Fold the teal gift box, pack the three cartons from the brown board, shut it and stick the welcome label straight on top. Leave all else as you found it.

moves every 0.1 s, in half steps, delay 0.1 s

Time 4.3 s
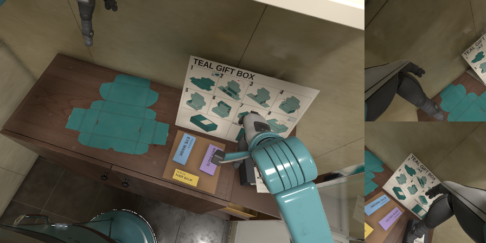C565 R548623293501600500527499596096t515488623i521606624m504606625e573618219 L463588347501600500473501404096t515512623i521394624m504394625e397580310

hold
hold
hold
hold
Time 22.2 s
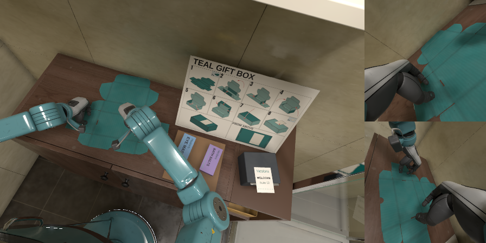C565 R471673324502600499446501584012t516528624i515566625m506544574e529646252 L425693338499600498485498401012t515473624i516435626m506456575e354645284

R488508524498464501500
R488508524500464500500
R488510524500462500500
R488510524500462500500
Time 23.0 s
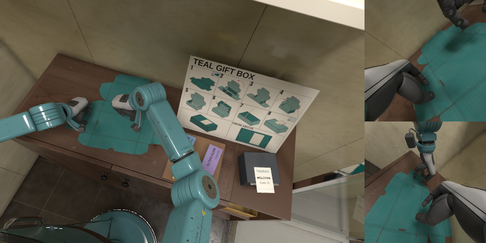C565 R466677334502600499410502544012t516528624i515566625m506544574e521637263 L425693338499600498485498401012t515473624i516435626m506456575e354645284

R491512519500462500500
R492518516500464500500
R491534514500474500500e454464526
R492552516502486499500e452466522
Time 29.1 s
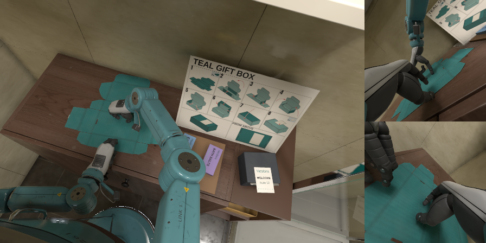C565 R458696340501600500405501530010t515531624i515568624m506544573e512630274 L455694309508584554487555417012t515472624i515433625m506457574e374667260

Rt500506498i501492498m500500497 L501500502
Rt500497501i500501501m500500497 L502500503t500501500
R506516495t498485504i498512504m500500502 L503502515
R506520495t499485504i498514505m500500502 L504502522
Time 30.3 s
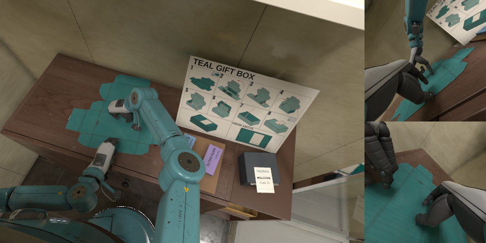C565 R458696340501600501405501530015t515526624i515569626m507543574e512630274 L456694310509584554487555417012t515472624i515433625m506457574e375667260

R505530489 L500504517
Ri499506501 L499506516
Ri500505501 L498502514
L499498513t502495500
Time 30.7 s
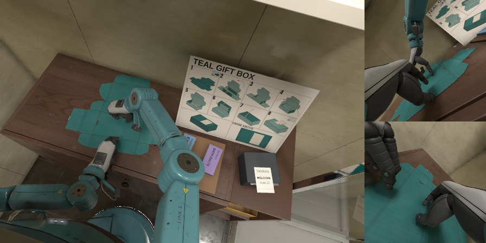C565 R458696340501600501404500530015t515527624i514569626m507543574e512630274 L456694310509584553487554417016t514476625i515433625m506457574e375667260

Ri500504501 L499492513
Ri500504501 L499486513t502492499
Ri500504501 L499480513t501496499
R505530489i500504501 L502474513t499500500
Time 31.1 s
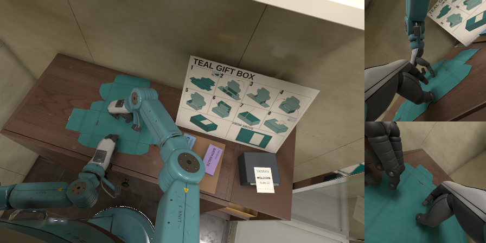C565 R457696340500600501404500530014t515527624i515568625m507543574e512630274 L456692312508584554487554417012t516472625i515433625m506457574e375667261

Ri500503501 L502474516t499502500
L502476520e504494519
L504482522
Ri501503501 L502486520
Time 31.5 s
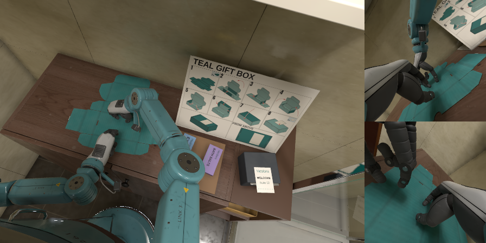C565 R457696340500600501404500530014t515527624i515568625m507543574e512630274 L456686315509584554487555417012t515472624i515433625m506457574e376666264

Ri501502501 L486488498
L465488469
L447504461
L436524477
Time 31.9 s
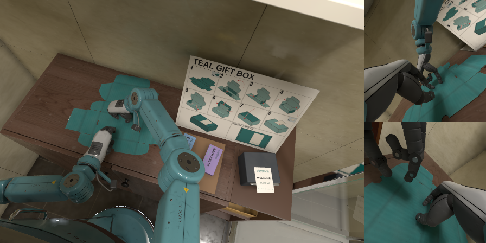C565 R457696340500600501404500530014t515527624i515567625m507543574e512630274 L453683314509584554487555417013t515473624i515433625m506457574e373666263

L436536490e433484489
Ri501501501 L439536495e439480495
L459526498
hold
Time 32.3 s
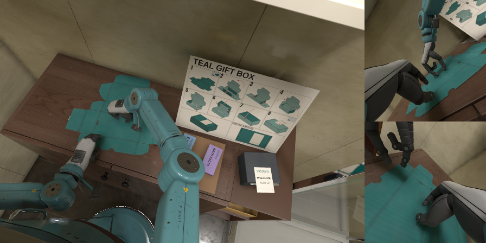C565 R457696340500600501404500530014t515527624i515567625m507543574e512630274 L440689310509584554487555417013t515473624i515433625m506457574e359663260

hold
hold
hold
hold
Ri501501501 L500502503
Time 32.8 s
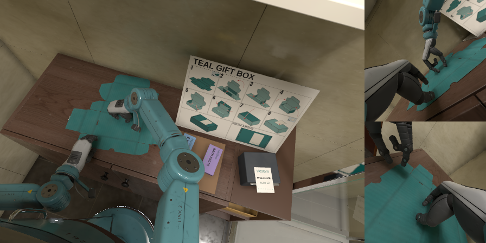C565 R457696340500600501404500530014t515527624i515567625m507543574e512630274 L438691310509584554487555417013t515473624i515433625m506457574e357662260

Ri502500501
L500502503
R506530488
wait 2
R506528488e492498503 L532500497
Re492496503 L565498490
R507528490 L579498487500498500500
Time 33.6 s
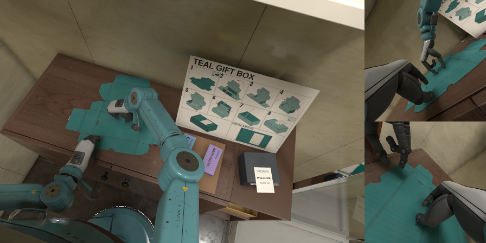C565 R457696340501600501405500530013t515527624i515566626m507543574e512629275 L442691309509584554487555417013t515473624i515433625m506457574e359663260

Ri501500501 L575504488
L551518495
L528528504
L511522505
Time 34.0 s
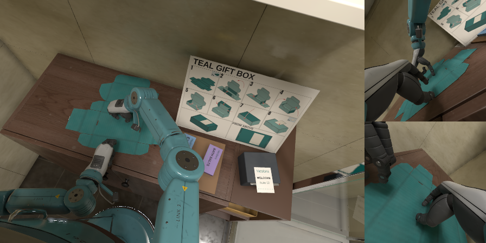C565 R457696340500600501404500530013t515527624i515566626m507543574e511629275 L455693308508584554488555417013t515473624i515433625m506457574e374667258

Ri501500500 L502508503
hold
hold
L502502516
L504502526e504498519
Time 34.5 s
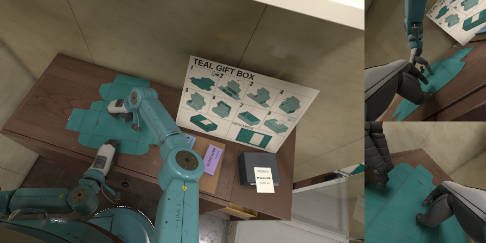C565 R457696340500600501404500530013t515527624i515566626m507543574e511629275 L456695308508584554488555417012t515472624i515433625m506457574e375668258

L502502520
Lt501498500
Ri501499500 L498506511t502496500
hold
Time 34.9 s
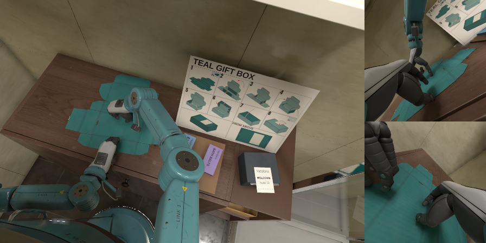C565 R457696340501600501405500530013t515527624i515567626m507543574e512629275 L457694310508584553488554417016t514476624i515433625m506457574e376667260

L500502510t502495500
L500496510t502494500
L501490512t502493499
L501482512t502491499
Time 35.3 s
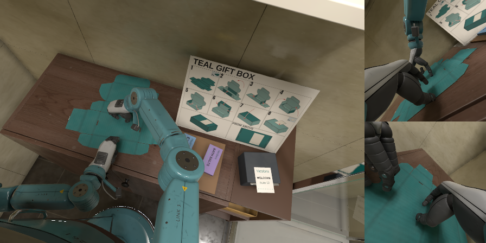C565 R457696340501600501404500530013t515527624i515567625m507543574e512629275 L457693311508584553488554417018t515478625i515433625m506457574e376667260

L502476516t502488498
L502472520t502487498
L503474525t502485497
L503478528t502483497
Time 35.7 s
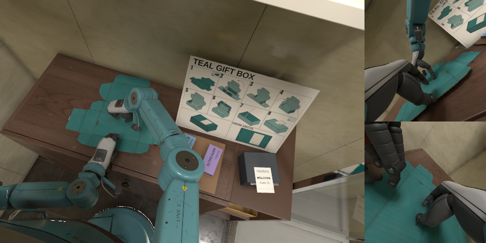C565 R457696340501600501404500530013t515527624i515567625m507543574e512629275 L457689312508584553487554417020t515480626i515433625m506457574e376667261

Ri501498501 L502482533t503482496
L499488530t503481496
L480494502t503481496e481496504
L458500473t502488497e459498488
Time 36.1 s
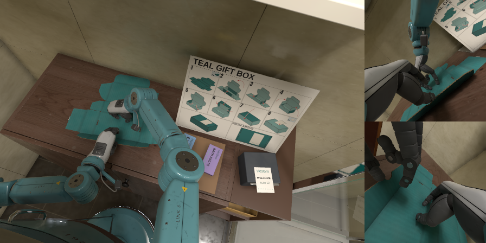C565 R457696340501600501405500530013t515527624i515567626m507543574e512629275 L457684316508584553488554417011t515471624i515433625m506457574e377666264

L443510465t500504501e440494479
L435526478t498510502e432488480
R507528490 L437536491t498511503e433484486
L445536495
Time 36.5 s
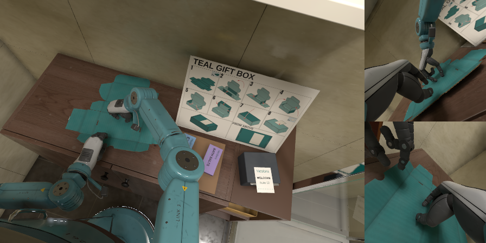C565 R457696340501600501404500529013t515527624i515566626m507543574e511629275 L446686310508584554488555417006t516466623i515433625m506457574e365665261

Ri501500499 L466522497
Ri502500499
hold
hold
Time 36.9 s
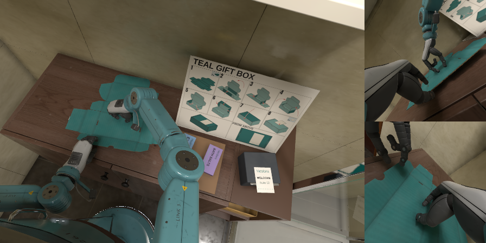C565 R457696340501600501404500530013t515527624i515567625m507543574e512629275 L438691309508584554488555417013t515472625i515433625m506457574e357663259

L504514502498498501500
Rt500500501i501498501 L505524506
L506518518500498500500
L505506531
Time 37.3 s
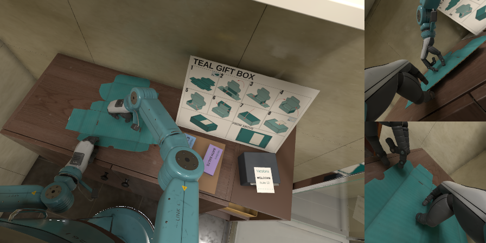C565 R457696340501600501405501530013t515527624i515567625m507543574e511629275 L439693310507584554488554417013t515473625i515433625m506457574e359663259

Ri501498501 L504498526
L503490515
L503478515
Ri501498500 L503468525
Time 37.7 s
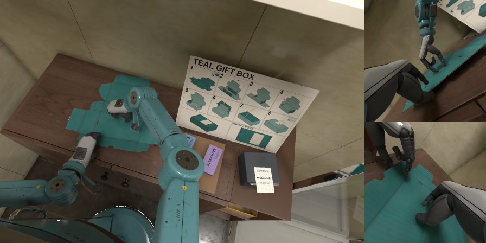C565 R457696340501600501404501530013t515527625i515566626m507543574e511629275 L440693314507584554489554417013t515473625i515433625m506457574e360663261

L504470536
L505476541t500499499e507492530
Rt500500499 L507484544e508492531
L506492545t500496499e509492526
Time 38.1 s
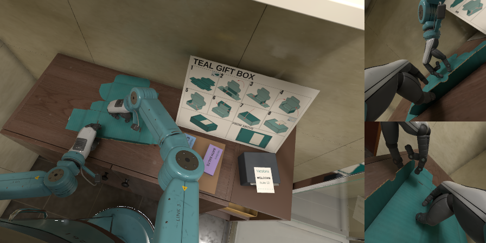C565 R457696340501600501404501530013t515527625i515566626m507543574e511629275 L440687321507584554489554417016t515476625i515433625m506457574e361662265

L506502543e508494521
L505508538t501494499
L505506534t501493499
L504508526
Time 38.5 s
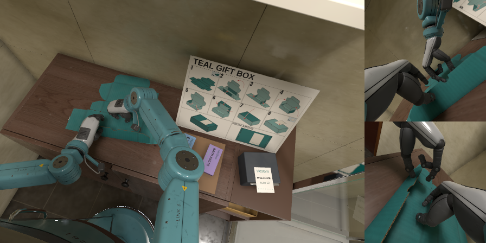C565 R457696340501600501404500530013t515527624i515566625m507543574e511629275 L442687329507584554489554417016t515476625i515433625m506457574e363661270

L502518520t501494499
Ri502499500 L501526514t500496499
L500524510
hold
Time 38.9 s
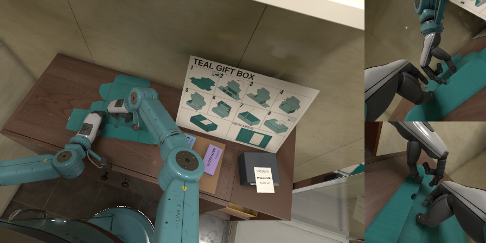C565 R457696340501600501404500530013t515527624i515567626m507543574e511629275 L442689333508584554489554417011t515471624i515433625m506457574e364661271

Lt501500501
hold
Lt502501501
Lt502502501
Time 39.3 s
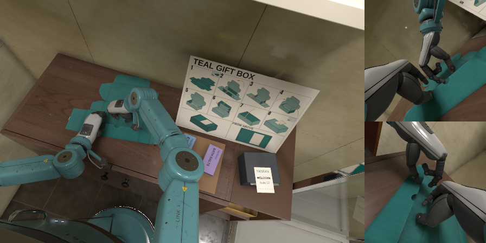C565 R457696340501600501405500530013t515527624i515567625m507543574e511629275 L442689333508584554489554417009t514469623i515433625m506457574e364661271

Lt502503501
hold
Lt502504502
Ri501498501 L499514508t502504502
Lt502505502
hold
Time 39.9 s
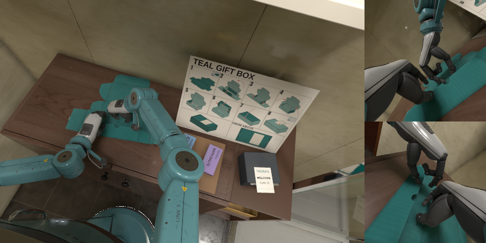C565 R457696340501600501404500530013t515527624i516566625m507543574e511629275 L442689333508584554489554417010t515470624i515433625m506457574e364661271

Lt502505501
Ri500499500 Lt502506501
hold
Lt502506501
Lt502507501
hold
Ri501500500
hold
Lt503507502
hold
hold
Lt502508502
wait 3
Ri502500500 Lt502508502
hold
Lt502509502
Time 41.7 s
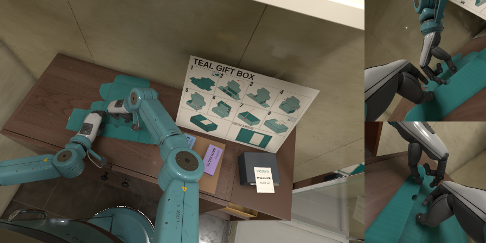C565 R457696340501600501404501530013t515527624i515567625m507543574e511629275 L442689333508584554489555417012t515472625i515433625m506457574e364661271

hold
Rt500500501i501499501
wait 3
Rt500499500 Lt503509501
hold
hold
Lt502509501
Rt500499500
Ri500499501
Lt502509501
hold
L500516503
Ri501500500 L498502497
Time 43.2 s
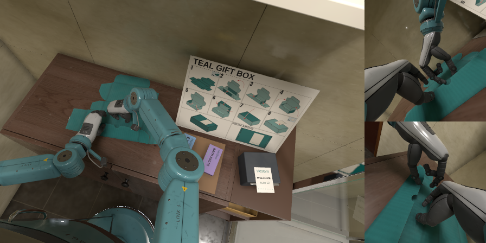C565 R457696340501600501404501529013t515527624i515565626m507543574e511629275 L442689333508584554489555417013t515473624i515433625m506457574e364661271

L498486487t502509502
Ri501501500 L497482472
Rt500501500 L495486462
L493496460t499499500e489502485
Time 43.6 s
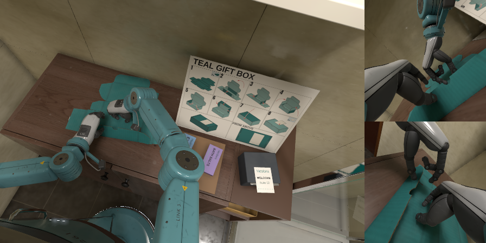C565 R457696340501600501404501529013t515527624i515566625m507543574e512629275 L441685328507584554489554417022t517481626i515433625m506457574e362661269

Ri501501501 L495502462t499494499e491502487
L495510459t498492499
L495516462
L498512477t499496499
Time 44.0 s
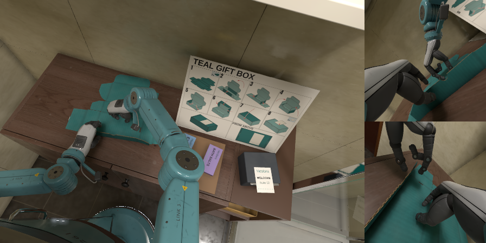C565 R457696340501600501404501529012t515528624i515566625m507543574e512629275 L440686320507584554489555417016t516476625i515433625m506457574e361662266

L500506493
hold
hold
Ri500502501 L495496504491514504500t500507500i500494500
Rt500499500 L491490504483526507500t500511500i500490500
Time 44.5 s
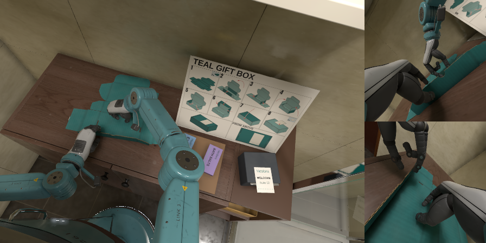C565 R457696340501600501404501529012t515528624i515566625m507543574e512629275 L440687318507584554489555417013t515473624i515433625m506457574e360662264

Ri500502500 L488486504481532508500t500509500
L490486503481532508500
L491484504481532508500e454450543
L491484504481532508500e458446545
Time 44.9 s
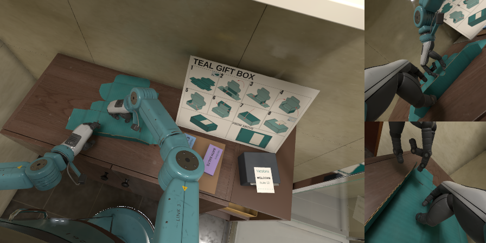C565 R457696340501600500404501529013t515528624i515566625m507543574e512629275 L438685318512590541468543415027t515482624i515424625m506457574e351655270

Ri500501501 L491486504481532508500
L491488504480532507500
L491488504480534507500
L489488505485532506500
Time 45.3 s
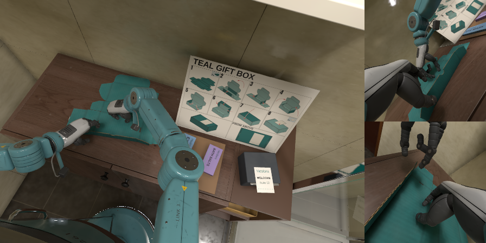C565 R457696340501600500404501529013t515527624i515566625m507543574e511629275 L436682318514596525446529421028t515483624i515423625m506457574e343644279

L485490503496526495500
L481490501512522482500
L480490500517522475500
L478492501518522474500
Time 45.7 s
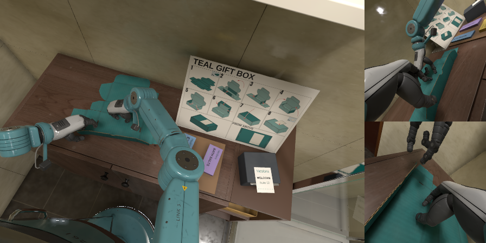C565 R457696340501600500404501529013t515527624i515566625m507543574e511629275 L433678318525595521431532436028t515483624i515423625m506457574e331632277

L480494502518520474500
L481496501518520474500
Ri501502501 L483500500520522473500
Ri501502502 L486508501518520474500
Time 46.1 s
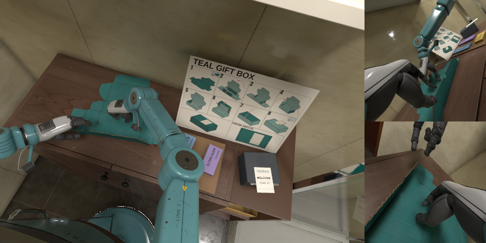C565 R457696340501600500404501529013t515527624i515566625m507543574e511629275 L430676318543586528430551450028t515483624i515423625m506457574e326629270

L485522503513516481500
L487536507508510487500
L497556507
L505570511502502499500
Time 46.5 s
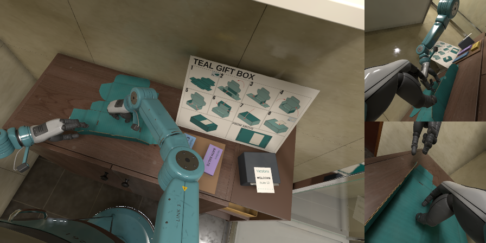C565 R457696340501600501404500529013t515527624i515566626m507543574e512629275 L427680318558575530433566465028t515483624i515423625m506457574e327638258

L500548527500512500500
Ri500503500 L490516541500524500500
L491500546500528500500
L499498540498526501500
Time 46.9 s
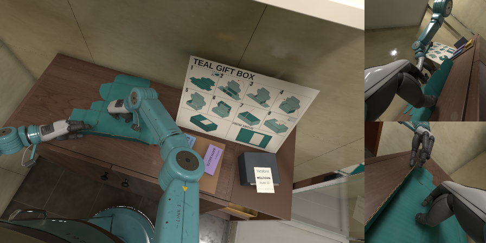C565 R457696340501600501404500529013t515527624i515566626m507543574e512629275 L426689324563574524430567474028t515483624i515423625m506457574e332642265

L510498535498524501500
Ri500503501 L516498533500522503500
L524498527500524500500
Rt500501500 L531498522500524500500
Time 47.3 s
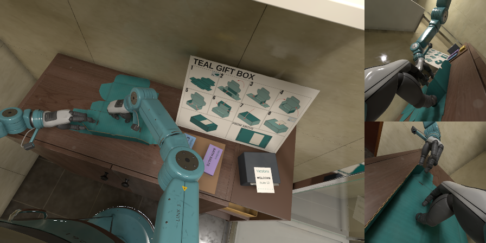C565 R457696340501600501404501529013t515527624i515566625m507543574e511629275 L428689330565575513427566485028t516483624i515423625m506457574e337641274

L535500514500524500500
L536498506500524500500
L536496496498524501500t499500500
L537496486498522501500
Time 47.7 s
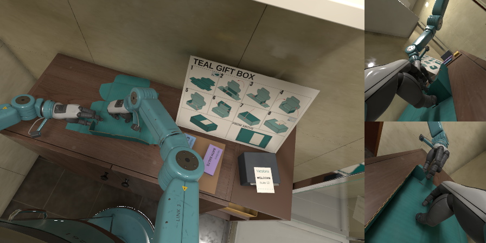C565 R457696340501600500404501529013t515527624i515566625m507543574e512629275 L435688332567574501426567499029t516483624i515423625m506457574e346642283

L534498478500522500500
L527500473500520500500
L522502469500514500500
Rt500499500 L516506471t500499501
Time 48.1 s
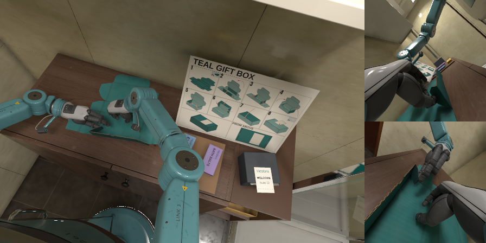C565 R457696340501600500404501529013t515527624i515566625m507543574e511629275 L443688327566575489426567512029t515484624i515423625m506457574e352643288

Rt500499500 L509506481
Rt500499500
Rt501500500
Rt501500500
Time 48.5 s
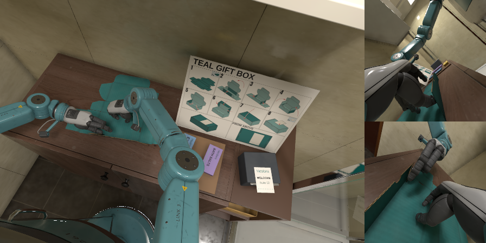C565 R457696340501600500404501529013t515527624i515566625m507543574e511629275 L444688323565575489426566513029t514483625i515423625m506457574e351643287

Rt500501500 Lt501499499
Rt500501500
Rt499500500
Rt499500500
Rt499500500
Rt499500500 Lt501501500
Rt500500499
Rt501500500
Rt501500500
Rt500500501
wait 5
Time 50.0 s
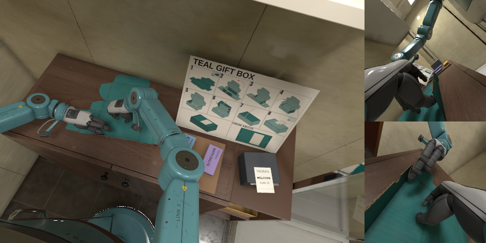C565 R457696340501600500404501529013t515528624i515566625m507543574e511629275 L444688323566575489426566513028t515483624i515423625m506457574e351643287

Rt499499499
hold
Ri501503502 L498500504
L493500517
L488498531500498500500
Rt500500501 L479498535500488500500
L469500532500478500500
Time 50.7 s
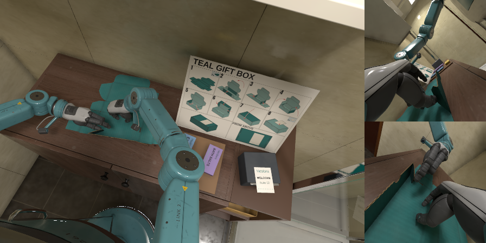C565 R457696340501600501404500529013t515527624i516566626m507543574e512629275 L442688327566575490426567512028t515483624i515423625m506457574e352643288

Ri500504500 L462502525500472500500
L461502518500472500500
L466496517500470503500
L471490518500468503500
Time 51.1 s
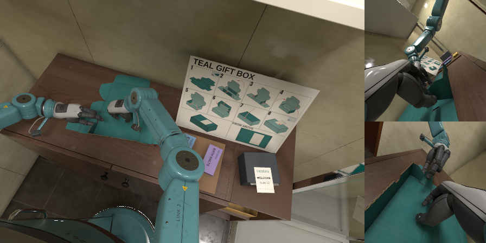C565 R457696340501600500404501529013t515527625i515566625m507543574e512629275 L434688333566575503425566496028t516483624i515423625m506457574e345642283

Rt501500500 L474486519500468503500
L476488518498470504500
Ri500503501 L487494512500480503500
L496498505
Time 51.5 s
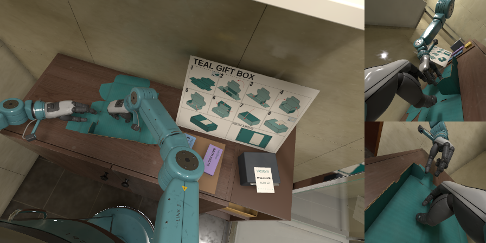C565 R457696340501600500404501529013t515527625i515567625m507543574e511629275 L429685336561577517426564479028t516483624i515423625m506457574e337639278

Rt501500499
hold
L499504506t500497500i500502500
R505526494i500503501 L495508524498496504500t500492500i500508500
R504526495t500500501 L488512545496492508500t500498500i500502500
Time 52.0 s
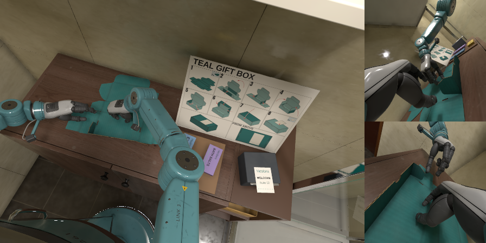C565 R457696340501600500404501529013t515527624i515567625m507543574e512629275 L428685337561577518426564478028t516483624i515423625m506457574e336638277

L484516563495488511500t500489498i501511498m500500498
L481520573497484512500t500498500i500503500m501500500
L484522566495486511500t499497500i499503500m500500501
L490522551497488510500t499499501i499501501m500500501
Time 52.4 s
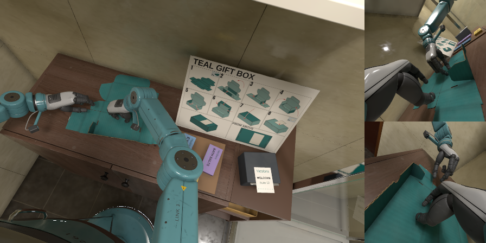C565 R457696340501600500404501529012t515527625i515566625m507543574e511629275 L424689351553582521424557469015t516475624i516432625m506457574e341637284

L498528531t500499500
L503532515t501487497i502513497m500500498
Rt499500500 L505522506t500499500i500501500m500499500
Ri499505502 L502508503t500495499i500505499m500500499
